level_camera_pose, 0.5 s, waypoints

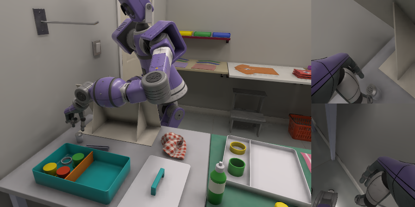R -224 704 1271, 40 92 4, -91 40 -8, 30, tips 15 24 124, 21 69 126, 4 69 125, -12 70 122. L -349 483 830, 0 100 0, 86 0 -52, 29, tips 14 -17 125, 15 -78 126, 6 -44 75, -10 -40 66. Base. Camera 1388, 1 40 92, 100 -2 0
R444676568540592504409540492030t500500500i500500500m500500500r500500500 L413621457500600500586500448029t500500500i500500500m500500500r500500500 B500500500

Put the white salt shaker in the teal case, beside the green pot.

Rm500499500 L413627457500600500586500449022t501495500i500504499r500500499 B500500501
